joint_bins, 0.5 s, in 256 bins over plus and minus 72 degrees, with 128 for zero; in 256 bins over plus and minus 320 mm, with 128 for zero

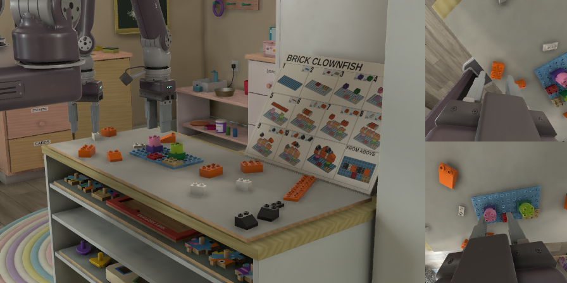R joints -30 48 25 78 0 28 25, 445 29 90, 0 0 -100, 7 -100 0, 46. L joints -6 31 38 119 2 -8 49, 302 164 83, 0 0 -100, 71 -70 0, 46. Torso joints 795. Base. Camera -455 -1345 472, 60 76 -25, 79 -62 -1

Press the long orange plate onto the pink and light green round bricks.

159 120 133 137 128 123 84 126 125 135 131 123 128 124 131 126 128 128 128 128
